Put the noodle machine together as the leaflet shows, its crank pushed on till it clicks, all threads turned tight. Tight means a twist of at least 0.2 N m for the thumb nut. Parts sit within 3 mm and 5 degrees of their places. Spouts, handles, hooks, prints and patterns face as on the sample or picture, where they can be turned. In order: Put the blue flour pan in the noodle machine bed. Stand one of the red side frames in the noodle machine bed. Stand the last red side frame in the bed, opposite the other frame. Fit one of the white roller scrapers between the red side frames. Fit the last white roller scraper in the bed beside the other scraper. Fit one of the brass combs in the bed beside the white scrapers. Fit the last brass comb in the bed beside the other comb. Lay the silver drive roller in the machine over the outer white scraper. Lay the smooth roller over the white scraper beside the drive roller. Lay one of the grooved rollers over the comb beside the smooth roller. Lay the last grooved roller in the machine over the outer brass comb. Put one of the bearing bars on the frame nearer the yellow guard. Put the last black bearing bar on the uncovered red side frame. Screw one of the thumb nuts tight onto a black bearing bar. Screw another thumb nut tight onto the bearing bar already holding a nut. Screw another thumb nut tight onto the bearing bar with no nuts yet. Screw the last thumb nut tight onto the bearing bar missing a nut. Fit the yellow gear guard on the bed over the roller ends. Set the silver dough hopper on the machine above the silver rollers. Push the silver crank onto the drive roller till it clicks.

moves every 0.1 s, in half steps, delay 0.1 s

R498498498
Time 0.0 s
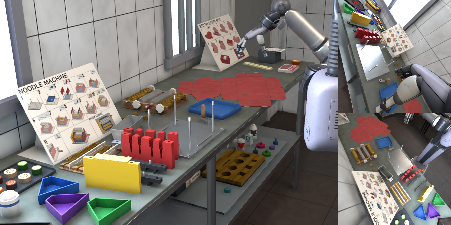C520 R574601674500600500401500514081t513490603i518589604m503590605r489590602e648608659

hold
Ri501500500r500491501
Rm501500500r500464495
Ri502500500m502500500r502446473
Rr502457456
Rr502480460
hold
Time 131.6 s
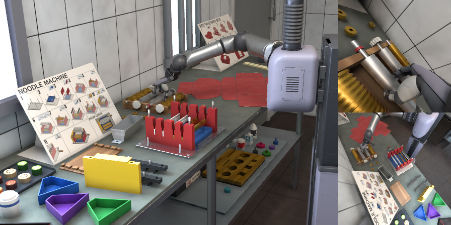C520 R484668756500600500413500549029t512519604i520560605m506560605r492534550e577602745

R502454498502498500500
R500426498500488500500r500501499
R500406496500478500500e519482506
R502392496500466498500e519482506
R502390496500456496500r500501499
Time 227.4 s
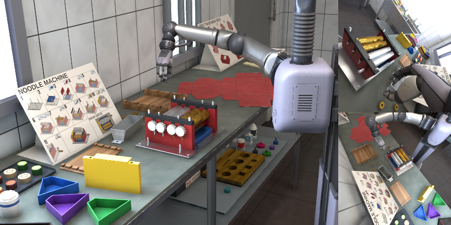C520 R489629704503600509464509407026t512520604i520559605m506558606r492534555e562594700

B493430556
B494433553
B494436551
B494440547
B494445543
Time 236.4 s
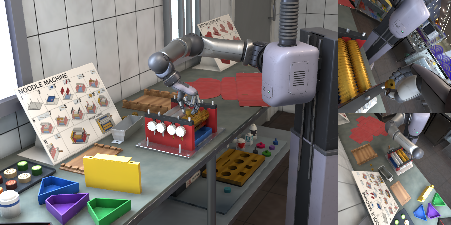C520 R512637627501600499599499486018t513523604i520554605m506553605r492536547e518593694

R504520498
R504520498
hold
hold
hold
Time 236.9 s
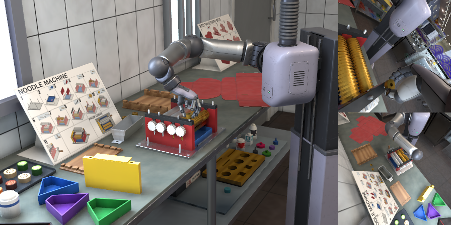C520 R512640627502600500599498486018t513523604i520554605m506553605r492536547e518595693

hold
R502506498
R502510498500504500500
R502510498500528500500e499512524
R502506500500552500500
R502500500500560500500
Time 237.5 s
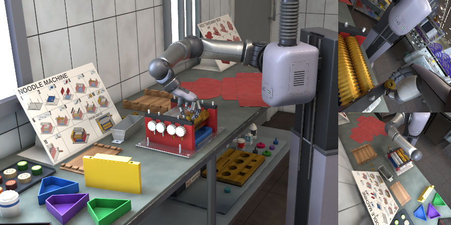C520 R512642627502600500598498480018t513524604i520555605m506553605r492536547e517596694

R502500500500554500500
R502500498500544500500
R502500498500540500500
R502500498500538500500
R502500498500536500500t503517495m499494498
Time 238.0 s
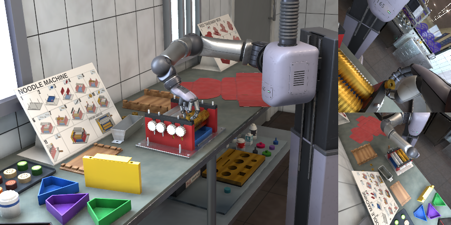C520 R512642627501600499585498447018t512523604i520554605m506553605r492536547e518595703

R502500498500526500500
hold
hold
R502500498500502500500
hold
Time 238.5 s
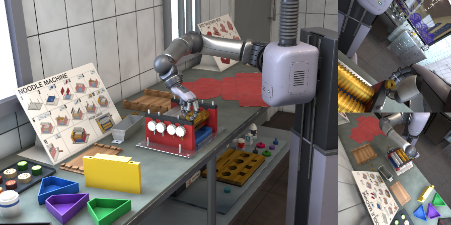C520 R512642627501600499577498436018t512523604i520554605m505553605r492536547e519594708

hold
R508500495t502509498i499495499m500497499
R513498493t501500500i500499500m500499500
R521498494500500502500t500499500i500502500m500502500
R528500497t500498500i500504500m500503500
R532500499502500502500t501499499i500505500m500505500
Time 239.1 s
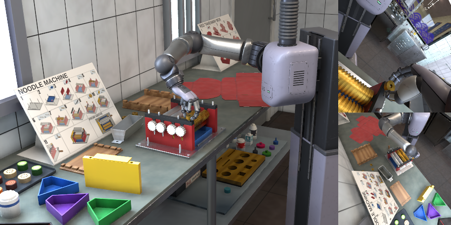C520 R513642626501600499577499436024t511518605i520555605m505554605r492536547e519594708

R534500498
R531500491t503505499
R526500483t503509499
R520500476t502511499e496504484
R513500470t500513499e496504482
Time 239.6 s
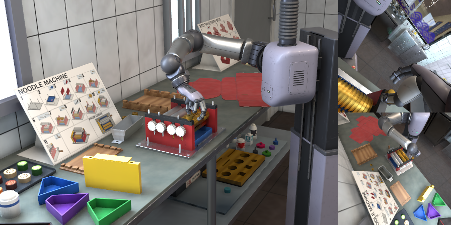C520 R518642626500600500576500435035t515511604i520559605m505558605r492536547e520592709

R503500470t497513499e496504478
R493500471t494511499e495502476
R483500476e496504478
R476500482500498502500t490503499e496506482
R473502495t491498500
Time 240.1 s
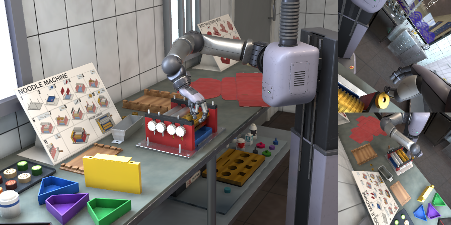C520 R517642621500600500576500436018t515529603i520559605m505558605r492536547e519593704

R474502505t493494500
R479500512t496491501
R486498518t499491501
R492500523t501490502
R501500526t503490502
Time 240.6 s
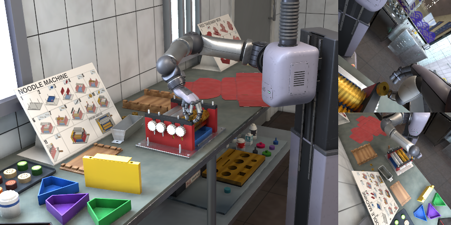C520 R513642622500600500577500436022t507524602i520559605m505558605r492536547e518594704

R511500525t505492502
R518498522t507494501
R526498513t508497501
R529498505t508501500
R530498495t507504500
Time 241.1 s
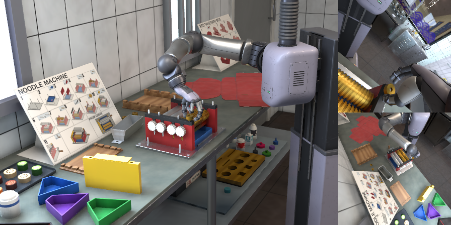C520 R515642626500600500577500436035t511512605i520559605m505558605r492536547e519593708

R525498487t504506500
R520500480t502508500
R513500474t500509499
R505500471t497510499
R497500470t495510499
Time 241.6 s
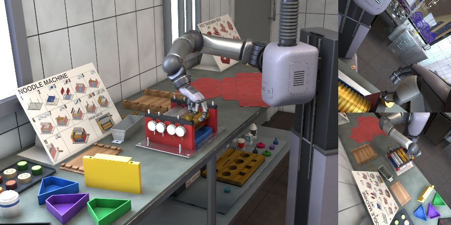C520 R519642624500600500577500436032t521515604i520559605m505558605r492536547e519593707

R485500473t493509499
R478500478t489506499
R471502489
R472502501t489496500
R475502511t492493501
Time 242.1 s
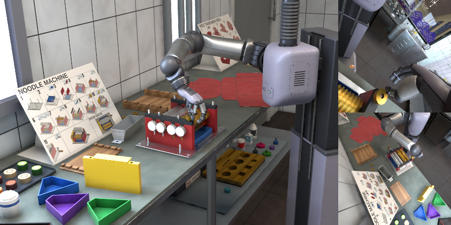C520 R516642620500600500577500436018t514529602i520559605m505558605r492536547e519593703

R482502518t495490502
R488502523t498489502
R497502526t501488502
R507500525t504490501
R514500523t506492501
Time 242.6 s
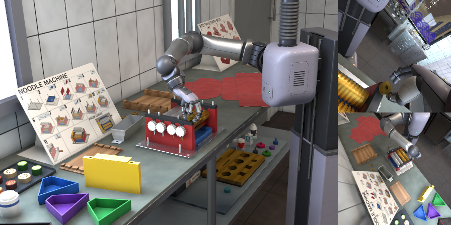C520 R513642624500600500577500436027t505519603i520559605m505558605r492536547e519593705

R522500516t508496501
R527498509t508499501e501506514
R528498499t508503501e501504508
R527498489t507506500
R522500482t505509500
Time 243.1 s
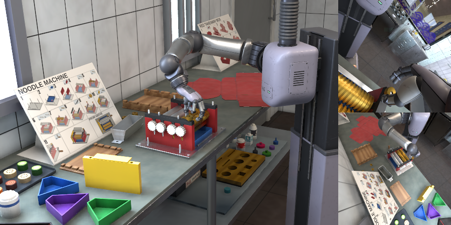C520 R517642626500600500577500436037t512509605i520559605m505558605r492536547e519593709

R515500474t503510499
R507500471t500512499
R499498470t497512498
R489498473t495511499
R482500478t490508499
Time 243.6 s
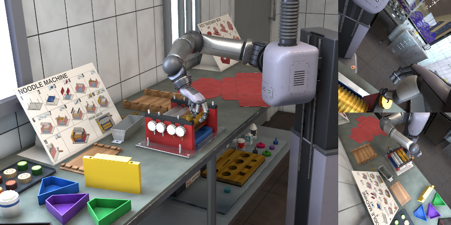C520 R519642623500600500577500436026t522520604i520559605m505558605r492536547e519593706

R474502487t489502500
R472502497t489497500
R475502507t491493501
R480502516t494491501
R486502522500492500500t497489502
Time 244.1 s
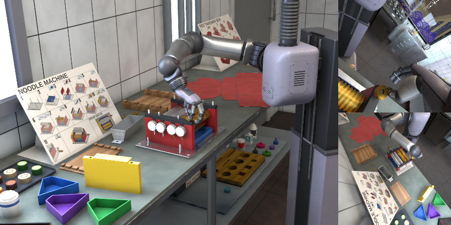C520 R514642621500600500577500436019t508528602i520559605m505558605r492536547e518594703

R495500527500482500500t500488502
R505500528500476500500t503488502
R511500527500472500500t505491501
R518500522500472500500t507495501
R524498518500472500500t508499501
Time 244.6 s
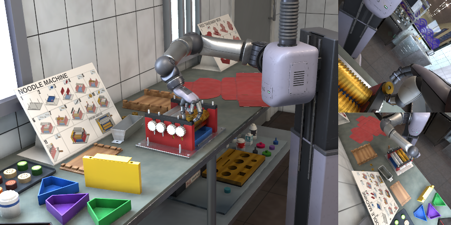C520 R514643626500600500584500446033t507513604i520559605m505558605r492536547e518594705

R527498509500472500500t506501501
R528498501500470500500t504504500
R525498493500470500500t502506500e496508478
R521498492500470500500t500507499
R517500506500472500500t498509499
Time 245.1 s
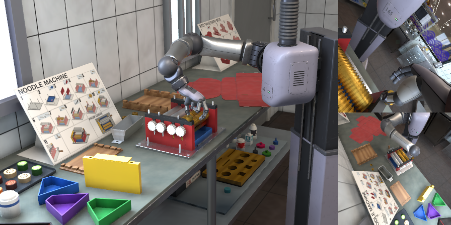C520 R518642628500600500593500464035t517511605i520559605m505558605r492536547e518594703

R506500521500472500500t496510499
R486498524500472500500t495510499
R463498516500472500500t496507499
R455498493500480500500t498502500m500502500r500499502
R459500474t500498500r500499504
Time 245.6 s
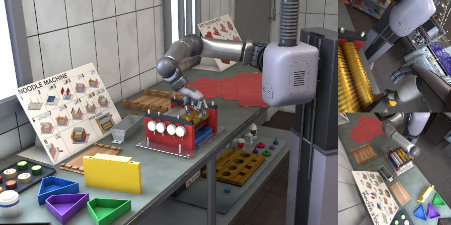C520 R515642631500600499599500484024t513523604i520559605m505558605r492535548e518596700

R475500473t499496501r500499504
Rt499496501
hold
R502498498t500499500r500499502
Ri500501500r500499503
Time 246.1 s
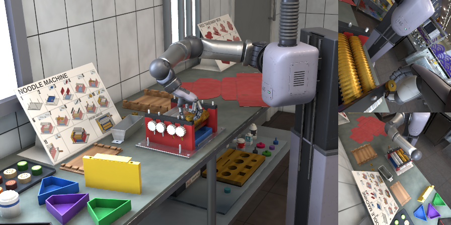C520 R512643627500600499599500486029t513518605i520559605m505560605r492534551e517596695

Rt500501500r500500503
Rt500505500i500496500m500495500r500500503
R502500498500502502500
R502500500500508500500t500505500m500495500r500500501
R502500500500518500500t500501500i499500500m500499500
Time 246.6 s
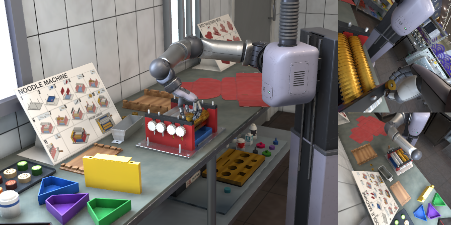C520 R512643627500600499599500485022t513522605i520556605m505557605r492534556e517596695

R502500500500542500500t501510497i499496499m500495498r500500499
R502500500500576500500t502521493i498491498m499490496r500500497e507496568
R502498500500604500500t503527489i498487496m499487494
R504498500500622500500
R504498500500630500500i498486495m500486494r500500498e529472598
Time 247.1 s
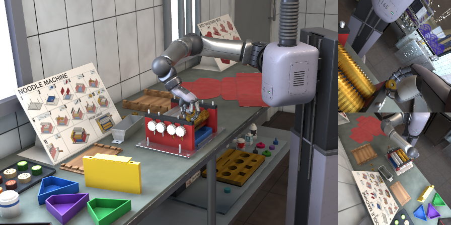C520 R512643627499600500584501446018t512525604i520555605m505555605r492534553e518595703

R504498498500632500500t504525490r500500498
R504498498498632500500r500500498
R502498498498630500500r500500498e543420546
R504498496496620498500e549388511
R504498496496606498500r500500498e561356467
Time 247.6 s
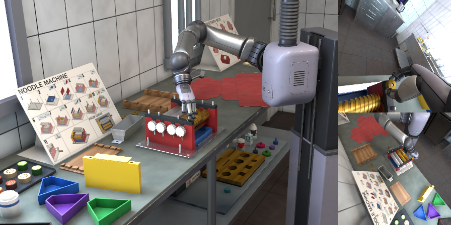C520 R512643627499600502510502400018t512525604i520555605m505555605r492534550e525585719

R504496496498594498500e578332423
R502496496498588500500e593332389
R502496498500584500500m500487495r500501499e587370392
R502496500500582500500t507527489
R500498498500580500500
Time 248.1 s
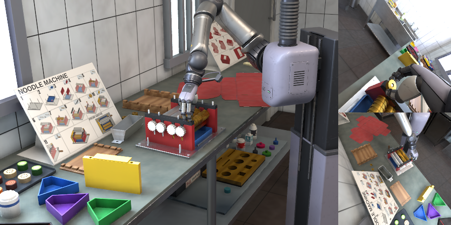C520 R512643627500600501444501417018t509525604i520554605m506555605r492535548e542553703

R500498498500592500500t509526490r500501499
R500498496500610502500
R500498496500624502500t509525490i498488496
R500498496500630502500e521492399
R500498498500632502500t510524491i498489497m498487495r499501499
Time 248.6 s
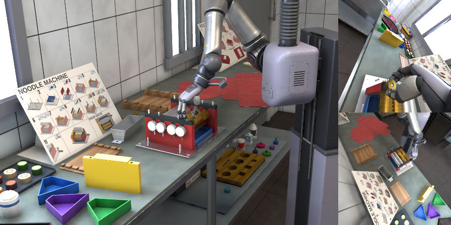C520 R512643627501600501403501476017t508525604i520553605m507555605r492536547e547549688

R498498498500634502500t511523491i498490497e511512400
R500498498500634502500t513522492i498491497m498488495
R500498498500632500500t515520493i498493498m499490496e497530414
R502498498500602500500t517519494i499494498m499491496
Rt517518494
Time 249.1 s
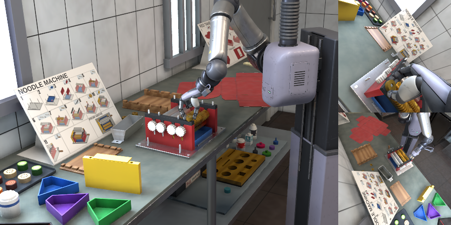C520 R512643627500600500415500553016t504525603i520553605m505554605r491537546e548551672

R502498498500528500500t516517495m500493497
Rt512519494m500491497
Rt512523491i497491497m500488495
Rm500487495
R500498500500500498500t508514496i498494498m500492497
R500498500500494498500t501502500i500499500m500499500
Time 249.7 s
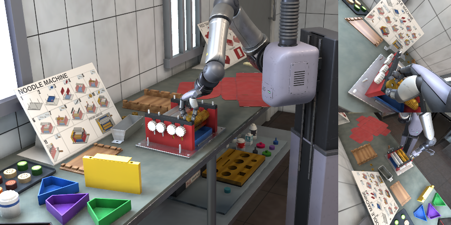C520 R512643626500600500426500567017t510525604i521553605m504556605r491537546e548553668

R500500500500484500500t500498500i500501500m500501500
R502500500500470500500t501497500i500503500m500502500
R502500500500452500500t501497500i500504500m500504500e503486530
R502498500500430500500t501497500i500504500m500504500
R502498500500412500500t500497500i500503500e498480561
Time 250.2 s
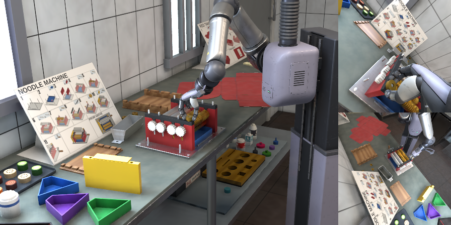C520 R512643626501600500415500553025t510521604i521556605m504559606r491537546e548551672

R504498500500400500500t501498500i499502500m501500500r500499504
R504500500500396500500t502499500r501497505
R504500500500394500500i499501500r501498506e487494584
R504500502500406500500r500499505
R504498500500436500500r500500504
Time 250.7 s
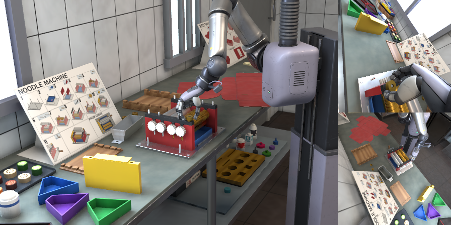C520 R512643626500600501400500495028t512519604i520559605m505560606r492534551e548549683

hold
hold
R502500498
hold
hold
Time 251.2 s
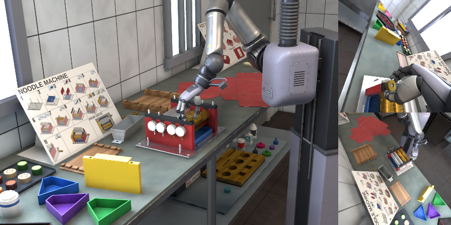C520 R512643627500600501406500467029t512519604i520559605m505560606r492534555e546549690

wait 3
R500500498
hold
hold
Rt501504500i500496500m500494499
hold
Rt500504500i500496500m500494499
Rt500499500i500496500m500501500
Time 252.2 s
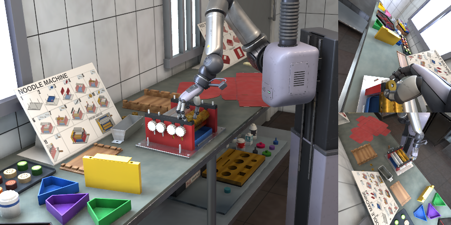C520 R512643627500600501406500467023t513521604i520557605m505556605r492534555e546549690

Ri500496500m500501500
Rt501510497i499497499m500495498
Rt502523493i498491497m499488496r500500498
Rt502523493m499488496
Rt503525491i498489496m499487495r500500498
R500498500500502500500t503528488i498488495m500485493r500500498
R500500500500508500500t504531485i498486494m500483492r500500498
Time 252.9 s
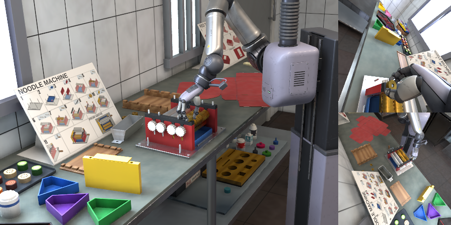C520 R512643626500600501406500467018t512524604i519553605m505555605r492534553e546549690

R500500500500516500500t505534483i498484494m500482491r500500498
R500498500500534500500i498485494m499482491r500500498
R498498500500564500500r500500498
R498498500500592500500r500500498e510504428
R498500500500610502500t507532484i497487495r500501498
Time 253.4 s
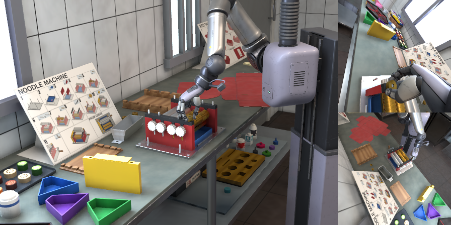C520 R512643626501600500401501488017t509525604i520551604m507556605r492534550e547549686

R496500502500616502500t510531486i498489496m497482492r500501498
R496498504500618500500t514529487i498491496e500526422
R499498506500606500500t518527488i498494497m497483492r500501499
R501498508502574500500t521524491i498497499m497483493r500501499
R502498504500540500500t523523491i498495498m498485493
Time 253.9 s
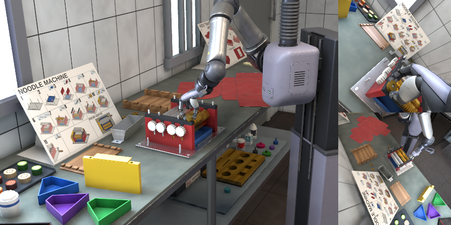C520 R511643626500600499422501562015t503525603i520549604m506556605r492536547e548553669

hold
Rt515524490i498496498m499484493
Rt508524490i498494498m498482492
R509498505t499515493i499494497
R512498503500496498500t497499501i500498499m500495498
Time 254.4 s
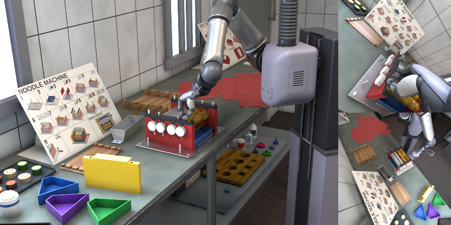C520 R510643626500600500426500568000t523542598i519548603m505552604r492536547e548554668

R514498502502490498500t497488504i501501500m501504501
R514498502502476500500t497487505i501502501m501506501e498494516
R514498500502460500500t496485505i500503501m501507501
R512500501500438500500t495484505i500504500m500506500
R512502499500418498500t494483505m500502500
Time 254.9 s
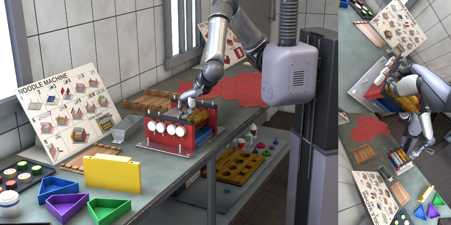C520 R510643627500600500418500558000t526542597i520551604m506558605r492536547e548553670

R512502501500402498500t493481506e497480567
R510502501500394500500t492483505e492486575
R510504503500392500500t491480505e487492584
R515504504502394500500t490478506e485498584
R515504506502418500500t489476506
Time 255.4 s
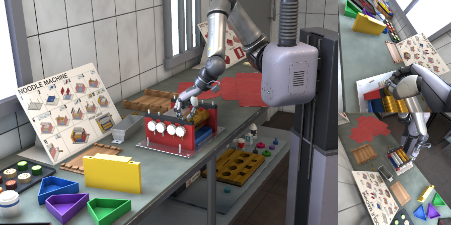C520 R510642626500600499401500490008t525537598i520554603m506559605r492536547e547549685

R517504508502448500500t487474506
R511504511t487477504
Rt486476504
Rt486475504
Rt485474504
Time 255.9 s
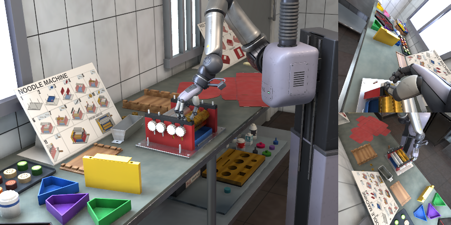C520 R511642625500600500405499468013t523532600i520554603m506559605r492536547e546549690

R507504509t485472504
R500500496t484471503
R495498487t483471503
R490496479
R485486473t498499500i500501501r500499502
R487474477t506513500i500504501r500499504
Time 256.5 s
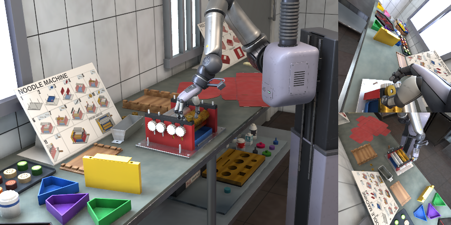C520 R510642624500600500405500468039t508505604i520554603m506559605r492536547e545550688

R497468492t506514500i500504501r500498505
R509472513t504510500i500504501m499500500r500499505
R519488528t501504500r500499504
R522506534r500500503
R519520528t499500500i500501500
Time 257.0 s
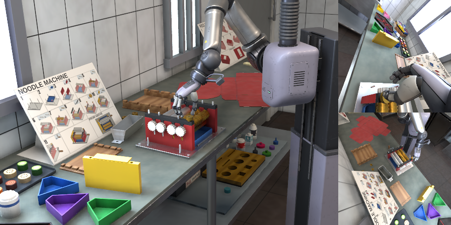C520 R510638623500600500405500468028t514519604i520559605m505559605r492534553e547549690

R512530517
R507532507
hold
R502512500
hold
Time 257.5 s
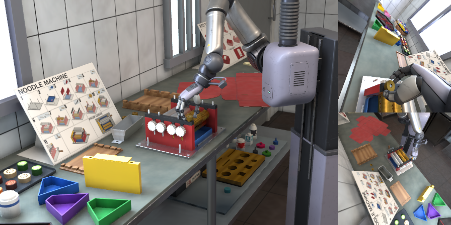C520 R512643627500600500405500467028t513519604i520559605m505559605r492534555e547549690

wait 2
Rt500502500i500498500m500498500
Rt500504500i500496500m500495500
Ri500496500
Rt500504500i500496500m500495500
Rt500499500i500496500m501500500
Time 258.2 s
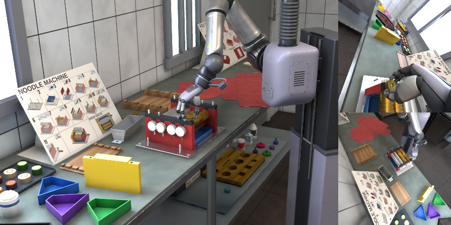C520 R512643627500600500405500467022t513522604i520556605m505556606r492534555e546549690

Rt500503499i500499499m500498499
Rt501518494i499492497m500491496r500500499
Rt503528490i498488496m499486494r500500497
Rt503526490
Rt503526490i498488496m499486494
R500498498500504500500i498487496r500500498
R500498498500512500500t503527489r500500498
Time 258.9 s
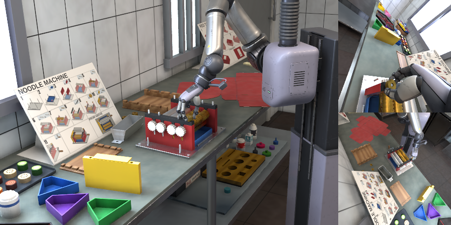C520 R512643627500600500405500468018t513524604i520554605m504554605r492534552e546549690

R500498498500522500500i498486495m500486494r500500498
R500498498500548500500t504530487i498486495r500500498e504500463
R500500500500578500500t505533484i498484494m500484492r500500498
R500500500500602500500t506535482i497484493m500482491r500501498
R500500500500614500500t508534483e507514417
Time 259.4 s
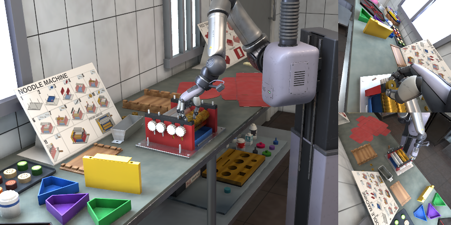C520 R512643627500600500400500496017t509524604i521552605m505554605r492534549e547549685

R500498500500618500500t511533484i496485494m498483492r500501499
R500498500500616500500t514532485i497487495r500501499
R502498502502588500500t518530486i498490496m497484492
R504498502502554500500t521527488i498492497m500485493
Rt523525490m501488495
